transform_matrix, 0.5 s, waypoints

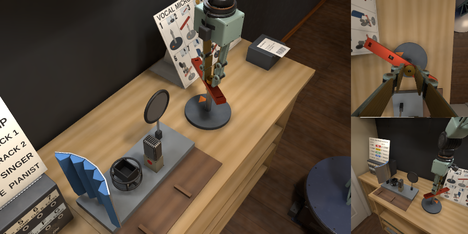R 755 179 997, 0 0 -100, -85 53 0, 31. Base. Camera 639 995 1711, 19 -64 -75, -96 -29 0
matrix: -0.533 -0.846 0.000 0.755 -0.846 0.533 0.000 0.179 0.000 0.000 -1.000 0.997; gripper: 0.031
base: 0.000 0.000 0.000

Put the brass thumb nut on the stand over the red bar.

matrix: -0.533 -0.846 0.000 0.755 -0.846 0.533 0.000 0.179 0.000 0.000 -1.000 0.996; gripper: 0.042
